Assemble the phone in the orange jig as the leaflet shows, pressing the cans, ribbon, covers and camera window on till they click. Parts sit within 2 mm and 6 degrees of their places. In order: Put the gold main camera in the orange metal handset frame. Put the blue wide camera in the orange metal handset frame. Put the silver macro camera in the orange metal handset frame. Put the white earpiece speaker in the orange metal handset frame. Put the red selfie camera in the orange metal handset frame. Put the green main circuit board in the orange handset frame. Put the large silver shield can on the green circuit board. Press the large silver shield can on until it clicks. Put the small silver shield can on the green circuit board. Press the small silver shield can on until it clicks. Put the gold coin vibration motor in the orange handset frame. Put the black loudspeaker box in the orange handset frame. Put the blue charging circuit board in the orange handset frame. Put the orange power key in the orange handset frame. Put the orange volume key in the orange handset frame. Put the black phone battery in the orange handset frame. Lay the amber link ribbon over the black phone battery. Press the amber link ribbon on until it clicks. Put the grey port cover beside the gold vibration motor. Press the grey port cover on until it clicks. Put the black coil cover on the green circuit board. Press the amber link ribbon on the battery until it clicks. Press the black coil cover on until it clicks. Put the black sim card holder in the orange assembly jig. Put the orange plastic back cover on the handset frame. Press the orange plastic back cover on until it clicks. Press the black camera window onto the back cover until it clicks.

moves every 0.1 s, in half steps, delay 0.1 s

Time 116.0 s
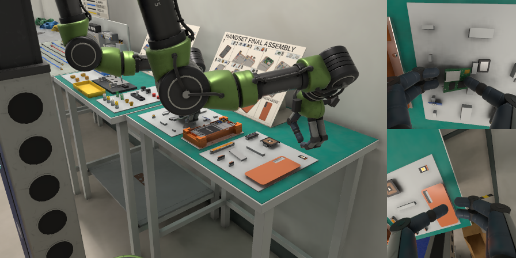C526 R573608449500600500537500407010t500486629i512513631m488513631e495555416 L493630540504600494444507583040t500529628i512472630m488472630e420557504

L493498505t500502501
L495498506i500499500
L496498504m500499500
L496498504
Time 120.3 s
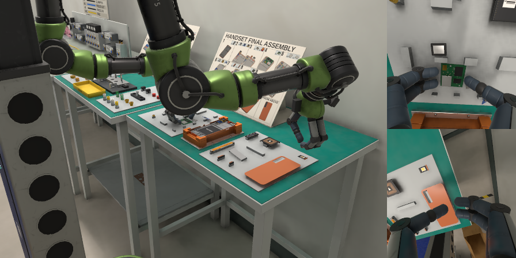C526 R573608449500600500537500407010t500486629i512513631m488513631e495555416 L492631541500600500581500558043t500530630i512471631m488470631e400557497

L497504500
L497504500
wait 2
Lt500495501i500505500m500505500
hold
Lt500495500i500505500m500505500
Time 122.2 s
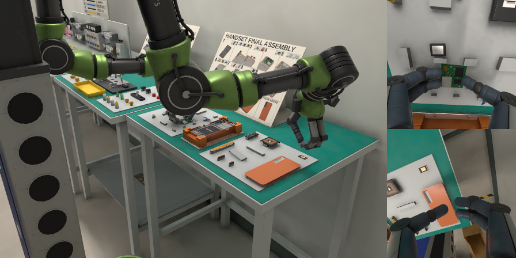C526 R573608449500600500537500407010t500486629i512513631m488513631e495555416 L492631541500600500582500558032t500525629i512476631m488476631e401557497

L522472482501500499500
L543462466503498497500
L561454453503498497500
L577454440503498497500
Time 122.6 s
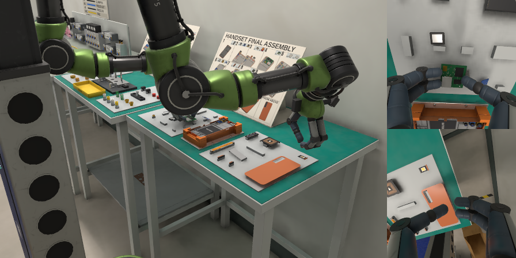C526 R573608449500600500537500407010t500486629i512513631m488513631e495555416 L497627538501600501581498558032t500525629i512476631m488476631e401557498

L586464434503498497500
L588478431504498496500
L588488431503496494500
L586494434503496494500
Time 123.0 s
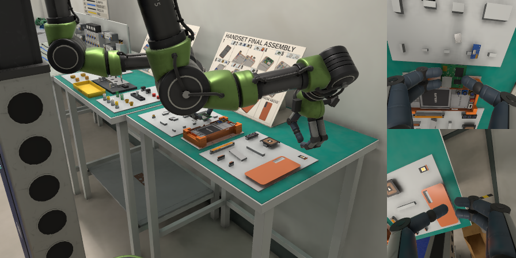C526 R573608449500600500537500407010t500486629i512513631m488513631e495555416 L512621527503600503580496559032t500525629i512476631m488476631e409558501

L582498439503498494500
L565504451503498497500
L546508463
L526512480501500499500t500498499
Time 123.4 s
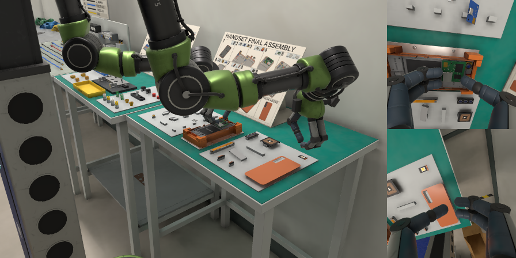C526 R573608449500600500537500407010t500486629i512513631m488513631e495555416 L524621518505600505579493560030t500524629i512477630m488477631e421557501

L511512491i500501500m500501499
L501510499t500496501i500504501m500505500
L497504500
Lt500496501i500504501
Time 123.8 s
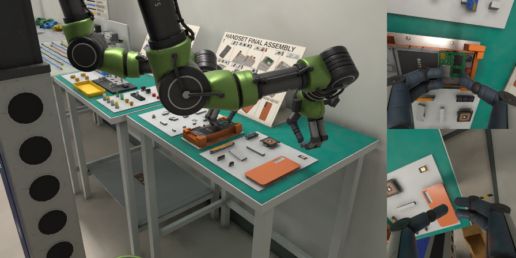C526 R573608449500600500537500407010t500486629i512513631m488513631e495555416 L527623516506600506579492560024t500521629i512480630m488480630e425556501

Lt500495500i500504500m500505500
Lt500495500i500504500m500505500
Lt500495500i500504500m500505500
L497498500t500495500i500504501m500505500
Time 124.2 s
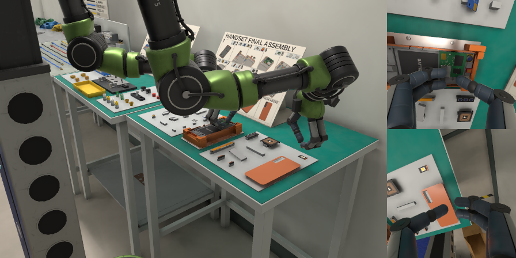C526 R573608449500600500537500407010t500486629i512513631m488513631e495555416 L527623516506600506579492560013t500515629i512485630m488485630e424556501

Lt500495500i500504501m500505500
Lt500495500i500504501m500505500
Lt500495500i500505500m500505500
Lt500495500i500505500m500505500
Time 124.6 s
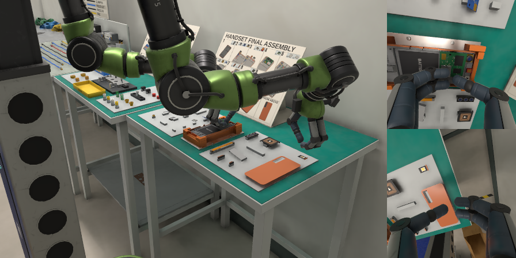C526 R573608449500600500537500407010t500486629i512513631m488513631e495555416 L527623516506600506579492560002t500509629i512489630m488491630e424556501

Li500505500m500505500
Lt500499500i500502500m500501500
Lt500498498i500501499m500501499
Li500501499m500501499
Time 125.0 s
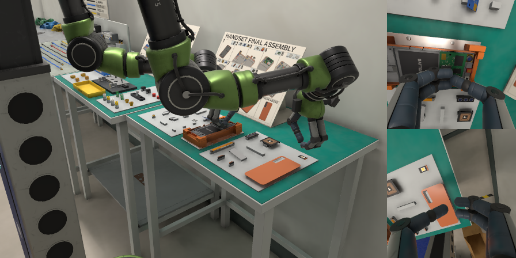C526 R573608449500600500537500407010t500486629i512513631m488513631e495555416 L527623516506600506579492560000t500506630i512494630m488495631e424556501

Lt500498499m500502499
hold
Lt500497499i500502500m500502499
L495494503502500504500t500498500i500501500m500501500
L492490506503500508500t500499500
L487486512506500514500t500503500i500497500m500498500
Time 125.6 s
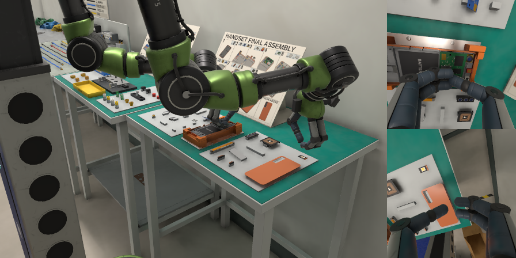C526 R573608449500600500537500407010t500486629i512513631m488513631e495555416 L527623516505600506579492560000t500504629i512494630m488495630e424556501

L483488517508500518500t500504500m500497500
L483492517508500518500t500514500i500489500m500487500
L488496513506500514500t500519500i500481500m500480500
Lt500521500m500483500
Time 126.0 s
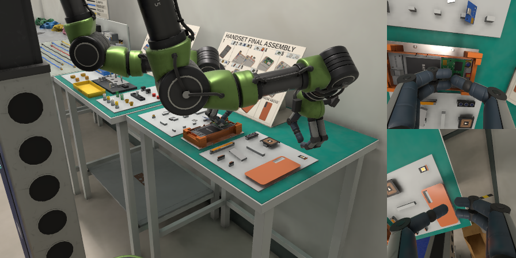C526 R573608449500600500537500407010t500486629i512513631m488513631e495555416 L525621518496599510580497560002t500509629i512491630m488491630e427556501

L495500503i500486500m500486500
hold
hold
hold
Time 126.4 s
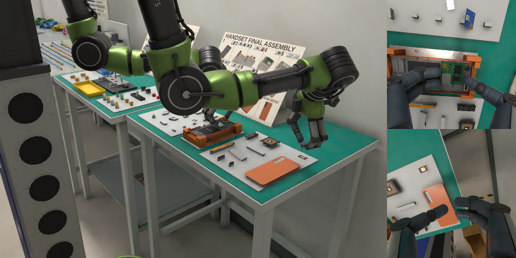C526 R573608449500600500537500407010t500486629i512513631m488513631e495555416 L524621519493599511580499560040t500530629i512473630m488473631e428556501

hold
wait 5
L497504500
L497508500
L497512503
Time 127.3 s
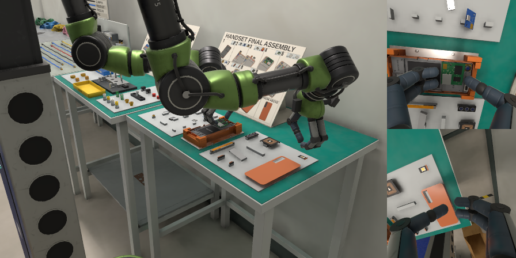C526 R573608449500600500537500407010t500486629i512513631m488513631e495555416 L524622519493599511580499560042t500530629i512471630m488471631e428556501

L497512503501500499500
L499510501
L497508500
hold
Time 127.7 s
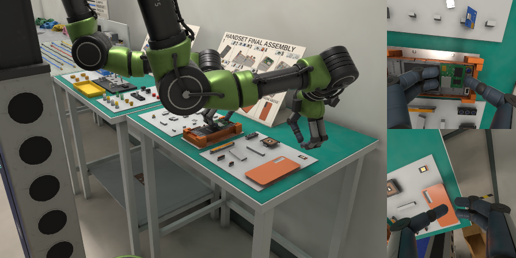C526 R573608449500600500537500407010t500486629i512513631m488513631e495555416 L524624519493599512580498560042t500530629i512471630m488471631e428556501

hold
L496502499t500500501
hold
hold
hold
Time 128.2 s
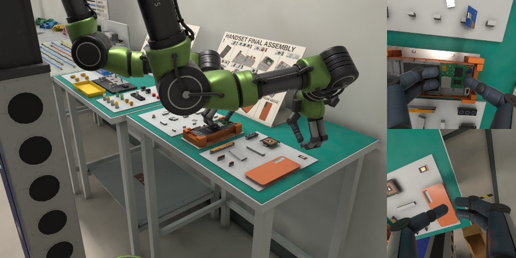C526 R573608449500600500537500407010t500486629i512513631m488513631e495555416 L524624519494599512580498560042t500530629i512471630m488471631e428556501

hold
Lt500495500i500505500m500505500
Lt500495500
Lt500495500m500505500
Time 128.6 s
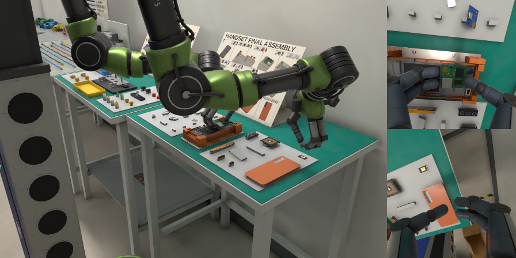C526 R573609449500600500537500407010t500486629i512513631m488513631e495555416 L523625519493599512580498560040t500529630i512472630m488471631e428556501

Lt500495500i500499500m500502500
L496500502t500495500m500499500
Lt500498499i500502500m500501500
Lm500502499
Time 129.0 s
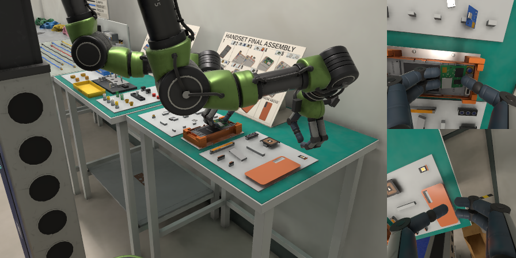C526 R573608449500600500537500407010t500486629i512513631m488513631e495555416 L524624519493599512580498560033t500524630i512473630m488474631e428556501

Lm500503499
hold
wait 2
L497496500
L499492499
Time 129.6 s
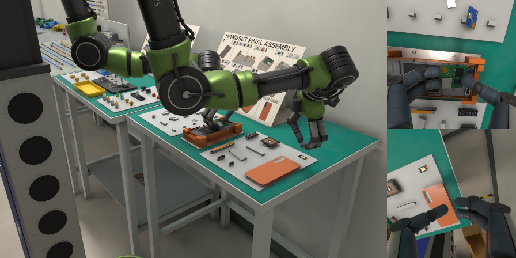C526 R573608449500600500537500407010t500486629i512513631m488513631e495555416 L523624519493599512580498560033t500525629i512474631m488475630e427556501

L503490497498500496500
L505488494495500493500
L509490490494502486500
L515494486490502481500
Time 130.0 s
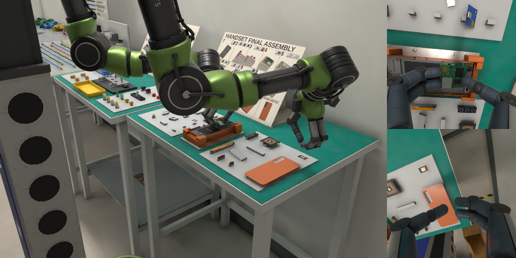C526 R573608449500600500537500407010t500486629i512513631m488513631e495555416 L524623519496599511580497560033t500525629i512475631m488475630e427556501

L515500486490502481500
L512504489491502484500
L505504494
L501502496497500495500
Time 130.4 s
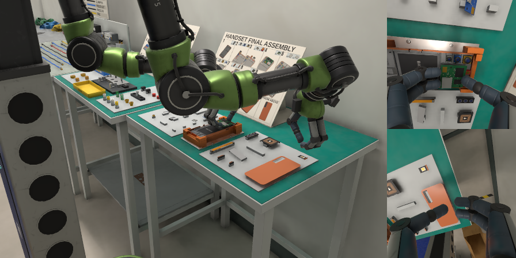C526 R573608449500600500537500407010t500486629i512513631m488513631e495555416 L527623517506600505580492559033t500525629i512475631m488475630e424556501

hold
hold
L497498500
hold
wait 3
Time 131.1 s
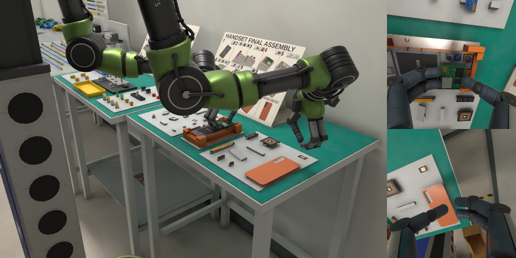C526 R573608449500600500537500407010t500486629i512513631m488513631e495555416 L527623516507600505580492560033t500525629i512475631m488475630e423557501

hold
hold
L497502500501500493500
L496504499504500487500
L494504497504500487500
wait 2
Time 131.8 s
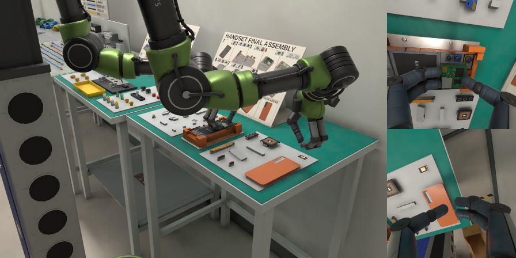C526 R573609449500600500537500407010t500486629i512513631m488513631e495555416 L527624516512599506579487559033t500525629i512475631m488475630e421557501

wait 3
L500500500
L500502500
hold
hold
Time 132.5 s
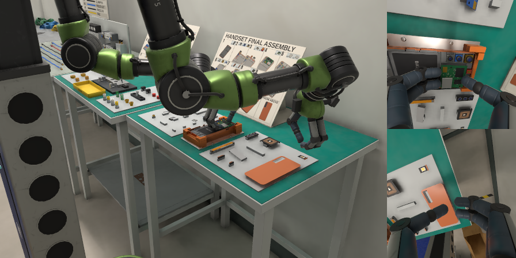C526 R573608449500600500537500407010t500486629i512513631m488513631e495555416 L527624516513599506579486559033t500525630i512475630m488475630e420557501

hold
L497500500
Li500501500m500501501
hold
hold
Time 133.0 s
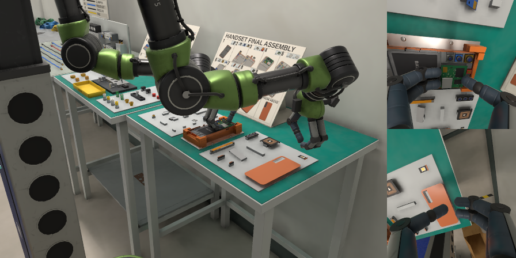C526 R573609449500600500537500407010t500486629i512513631m488513631e495555416 L527624516513599506579486559033t500525630i512475630m488475630e420557501

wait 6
Lt500499499
L497502500t500499500i500501500
Lt500502500i500498500m500498500
Lt500503500i500497500m500497500
hold
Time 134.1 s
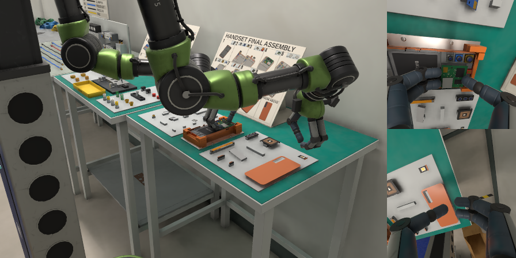C526 R573608449500600500537500407010t500486629i512513631m488513631e495555416 L527624516513599506579486559033t500526630i512475630m488476631e420557501

L497500500
hold
hold
hold
Li500500501
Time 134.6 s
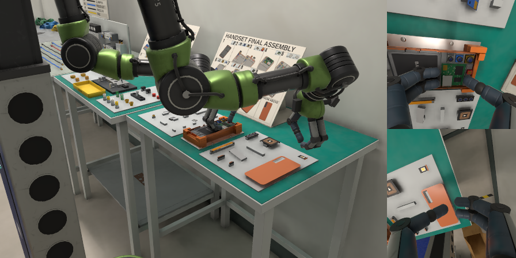C526 R573608449500600500537500407010t500486629i512513631m488513631e495555416 L527624516513599506579486559039t500529630i512473630m488473631e420557501

L497496500
L497490500
L501484496
L511480488
L531480477
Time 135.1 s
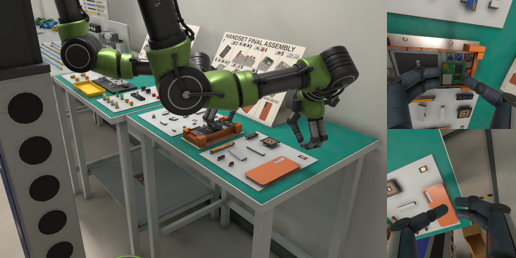C526 R573608449500600500537500407010t500486629i512513631m488513631e495555416 L527623516513599506579486559039t500529630i512473631m488473631e420557501

L553482464
L563486460
L555490466
L537492477
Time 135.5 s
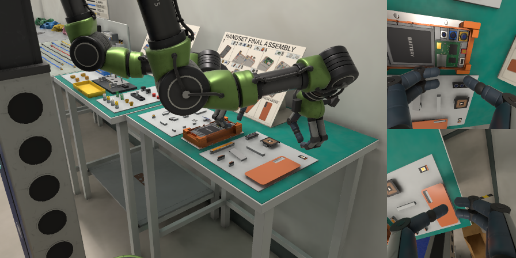C526 R573608449500600500537500407010t500486629i512513631m488513631e495555416 L534621511513599506579486559039t500529630i512473631m488473631e427556500

L518496486
hold
hold
hold
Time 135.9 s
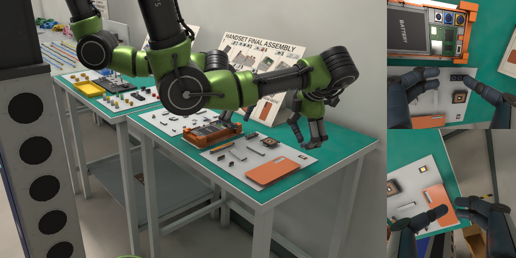C526 R573608449500600500537500407010t500486629i512513631m488513631e495555416 L539620508513599506579486559039t500529630i512473631m488473631e432555499

hold
L484494509499494501500
L463490520499484504500t500504500i500496500m500496500
L430486542495468509500t500508504i500492504m500492504
L401486559491454510500t500503500i500496500m500496500
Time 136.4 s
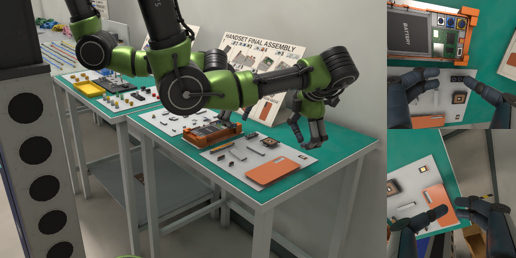C526 R574609449500600500537500407010t500486629i512513631m488513631e495555416 L537619509512599506577487562040t500529630i512472631m488472631e431555500

L381490573489444512500t500509510i500490510m500490510
L370494580487438512500t500505506i500495505m500495505
L366498584487436512500t500511513i500488513m500488513
L363500584485436511500t500504504i500497504m500497504
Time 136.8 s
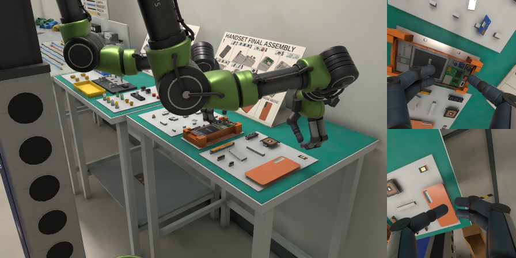C526 R573608449500600500537500407010t500486629i512513631m488513631e495555416 L519617520505600503557495582060t500539637i512462638m488462638e420557501

L363500584484434509500t500508505i500492506m500492506
L363502584484434509500t500503503i500498503m500498503
L366510581483436507500t500511503i500489503m500489503
L373518577485440505500t500501501i500499501m500499501
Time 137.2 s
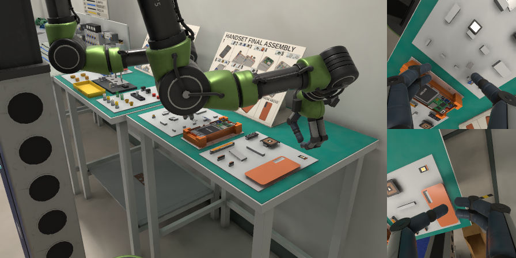C526 R573608449500600500537500407010t500486629i512513631m488513631e495555416 L497618534501600493522506597076t500547644i512454646m488454645e409558501

L397526561486452504500t500508500i500493500m500493500
L426526541490466502500t500514500i500487500m500487500
L457520524496480502500t500522500i500483500m500480500
Lt500518500i500484500m500481500
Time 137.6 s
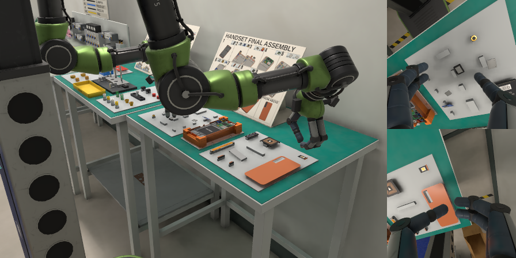C526 R573608449500600500537500407010t500486629i512513631m488513631e495555416 L479621545502599485493515599093t500556646i512445647m488446647e402557498

Li500490500
Lt500505500i500492500
hold
Lt500501500
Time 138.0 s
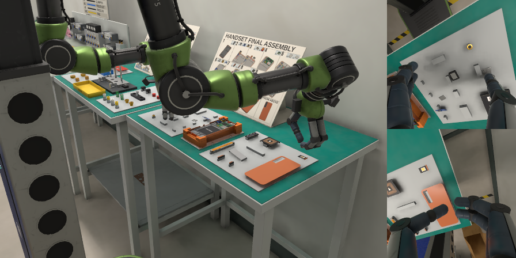C526 R573608449500600500537500407010t500486629i512513631m488513631e495555416 L477623546502599485488516598126t500575646i512427647m488426647e402557497

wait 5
L500504500
L500510500
L500512500
L499510499
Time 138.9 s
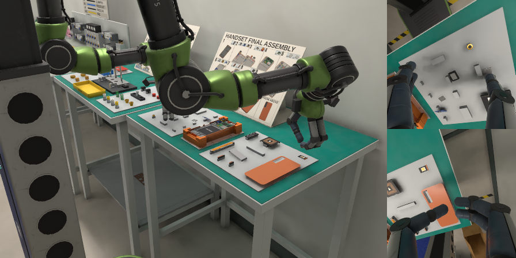C526 R573608449500600500537500407010t500486629i512513631m488513631e495555416 L477623546502599485488515598126t500575646i512426647m488426647e402557497

L499506499
hold
hold
hold
L500500500
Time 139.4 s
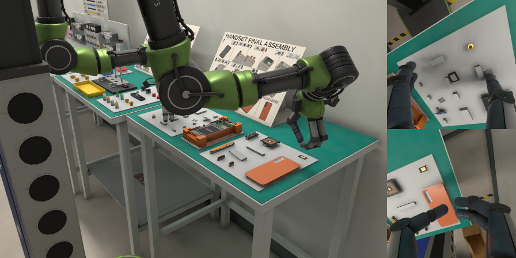C526 R573608449500600500537500407010t500486629i512513631m488513631e495555416 L477625546502599485488515598126t500575646i512426647m488426647e402557497

L503500503
L509500505
L513500506
L516500506
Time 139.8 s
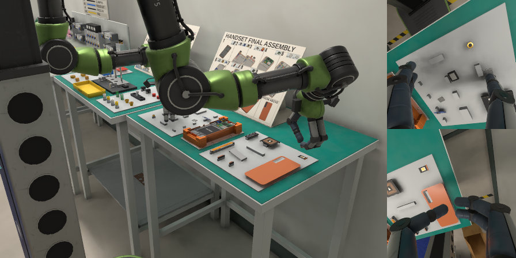C526 R573608449500600500537500407010t500486629i512513631m488513631e495555416 L478625547502599485488515598126t500575646i512426647m488426647e403557498

L517500508
L517500508
L515500508
L513500506t500499500
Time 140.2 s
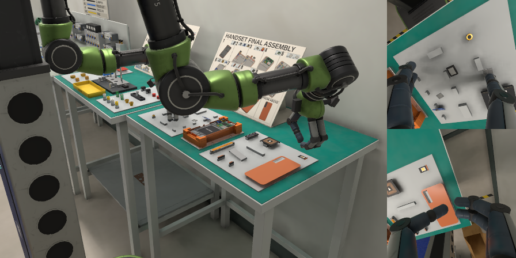C526 R573608449500600500537500407010t500486629i512513631m488513631e495555416 L481625548502599485488515598126t500575646i512426647m488426647e405558499

L509500505
L506500503
hold
L500496500
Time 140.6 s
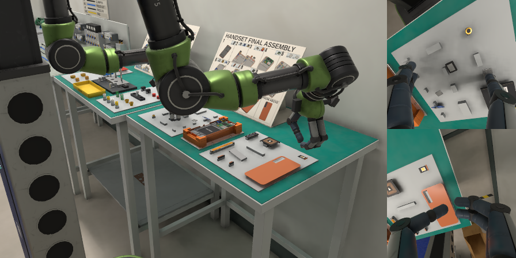C526 R573608449500600500537500407010t500486629i512513631m488513631e495555416 L483625549502599485488515598126t500575645i512426647m488426647e407558500

L499490499
L499480499
L496474502
L496472513
